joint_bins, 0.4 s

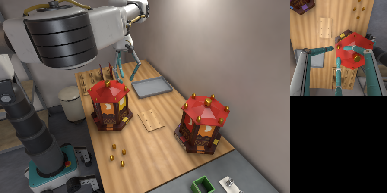R joints 105 53 -104 101 -82 87 77, 492 -217 254, 0 0 -100, -87 50 0, 39, tips 0 -26 199, 23 13 200, -23 13 200. Torso joints 442. Camera 255 -837 674, 38 68 -63, 88 -48 1

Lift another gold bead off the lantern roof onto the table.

128 128 128 128 128 128 128 57 128 128 128 128 128 128 128 128 128 128
